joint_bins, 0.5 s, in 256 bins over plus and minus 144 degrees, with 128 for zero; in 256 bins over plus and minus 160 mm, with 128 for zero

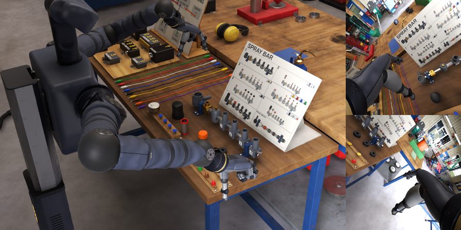R joints 45 120 -68 129 74 -18 12, 375 -470 1034, 17 -15 -97, 96 25 13, 96, tips 15 -12 123, 24 105 124, 6 106 125, -10 40 66, -22 39 59. L joints 75 41 -52 105 54 -97 49, 585 194 1146, 0 0 -100, -100 0 0, 96, tips 15 12 123, 23 -106 124, 6 -106 125, -10 -40 66, -21 -39 60. Torso joints 742. Base. Camera -232 -1348 1985, 35 76 -55, 89 -45 -5

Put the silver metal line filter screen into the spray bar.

127 131 127 129 135 124 134 255 128 128 128 128 128 128 128 128 128 128 128 128 128 128 128 128 128 128 128 128 128 128 255 128 128 128 128 128 128 128 128 128 128 128 128 128 128 128 128 128 128 128
